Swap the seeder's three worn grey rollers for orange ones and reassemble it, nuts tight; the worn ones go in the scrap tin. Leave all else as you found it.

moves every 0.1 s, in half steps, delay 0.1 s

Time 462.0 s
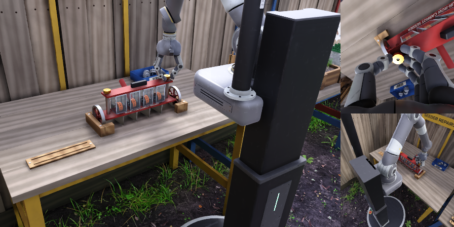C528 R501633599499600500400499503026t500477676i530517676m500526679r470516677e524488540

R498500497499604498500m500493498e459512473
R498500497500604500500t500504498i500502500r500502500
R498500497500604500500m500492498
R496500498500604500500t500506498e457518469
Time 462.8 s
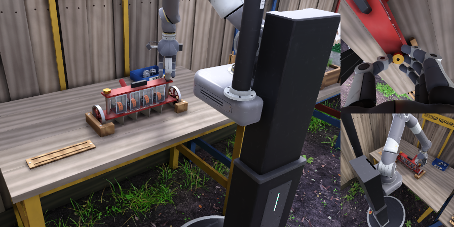C528 R501634598500600500505500600025t500477675i530518676m500526679r470517676e507494529

R498500501500604500500t500510497i500499500
R498498501500602500500t500509497
R498498501500602500500
R499500503500604500500t500508497i500501500m500490497r500501500e456542472
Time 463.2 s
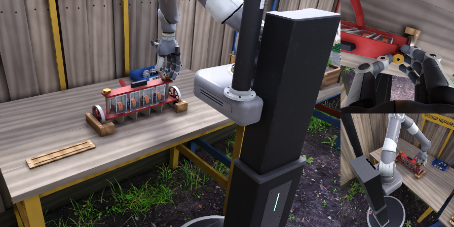C528 R500633598500600500574500567025t500477675i530517676m500526679r470516676e498501523

R499498503500604500500t500507498i500501501
R501498502500604500500t500506498m500491497r500501501
R501500502500604500500i500501501m500490497
R501500502500604500500e463552475
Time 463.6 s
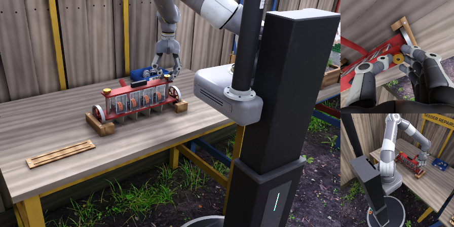C528 R500633599500600500600500494026t500477676i530518677m500526679r470517677e489510517

R503498501500602500500t500505498i500501500m500492498r500501500
R503498501500602500500
R503500501500604500500m500491498
R502500499500604500500
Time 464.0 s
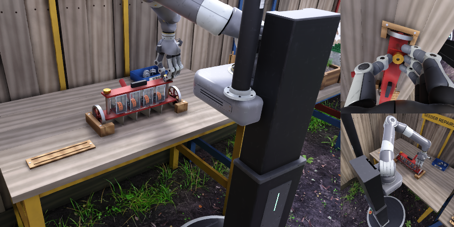C528 R500633599500600500566500425026t500476676i530519677m500526679r470518677e482522512

R502498499500604500500t500507498m500491497r500499500e476560482
R502498499500602500500t500508498i500499500
R502500499500602500500
R502500499500600500500e482558485
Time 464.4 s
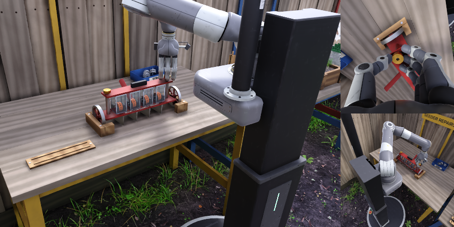C528 R500633599500600500493500400026t500476676i530518677m500525679r470518677e476535508

R502498499500586500500e484564488
R501498497500566500500t500507498i500501500m500493498r500501500
R501500497500538500500t500506498
hold
